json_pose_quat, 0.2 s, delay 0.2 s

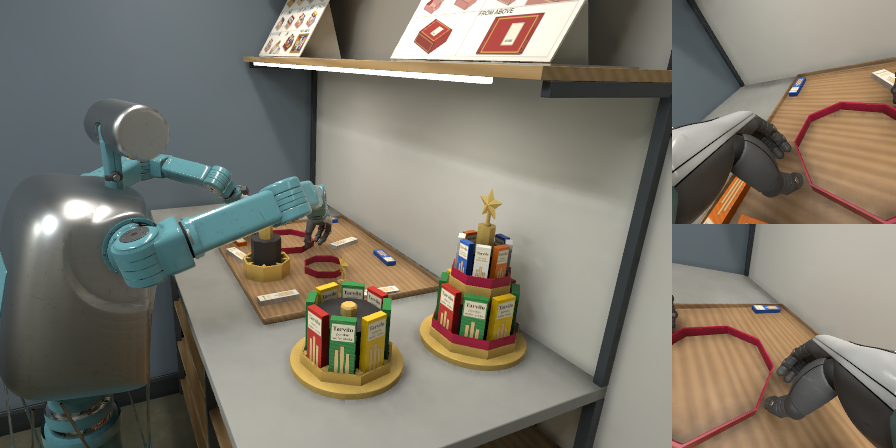R 692 17 35, -9 33 -94, 96 28 0, 34, tips 15 22 125, 21 72 125, 4 71 125. L 612 206 35, 17 -30 -94, -86 -50 0, 34, tips 15 -22 124, 21 -71 125, 4 -71 125. Base. Camera -126 -1125 568, 59 74 -32, 79 -61 3
{"right": {"position": [0.692, 0.017, 0.035], "rotation": [0.137, -0.591, -0.788, -0.105], "gripper": 0.034, "thumb": [0.015, 0.022, 0.125], "index": [0.021, 0.072, 0.125], "middle": [0.004, 0.071, 0.125]}, "left": {"position": [0.612, 0.206, 0.035], "rotation": [0.086, 0.853, -0.491, 0.151], "gripper": 0.034, "thumb": [0.015, -0.022, 0.124], "index": [0.021, -0.071, 0.125], "middle": [0.004, -0.071, 0.125]}, "base": [0.000, 0.000, 0.000]}

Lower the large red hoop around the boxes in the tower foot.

{"right": {"position": [0.689, 0.023, 0.024], "rotation": [0.137, -0.591, -0.788, -0.106], "index": [0.021, 0.071, 0.125]}, "left": {"position": [0.614, 0.201, 0.023], "rotation": [0.085, 0.855, -0.488, 0.152], "middle": [0.004, -0.072, 0.125]}}
